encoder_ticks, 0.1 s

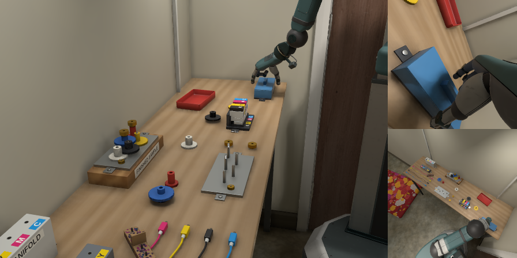R joints 100 45 118 -26 -37, -46 -531 48, -39 -13 -91, 32 -95 0, 61, tips 15 -5 124, 15 98 125, 6 43 73. Torso joints 677. Base. Camera 1371 59 499, -76 -51 -40, -55 84 -3
3191,2564,3386,1749,1624,61,15,-5,124,15,98,125,6,43,73,677,0,0,2048

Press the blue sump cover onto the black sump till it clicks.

3190,2492,3429,1778,1624,60,15,-5,124,15,98,125,6,44,75,677,0,0,2048
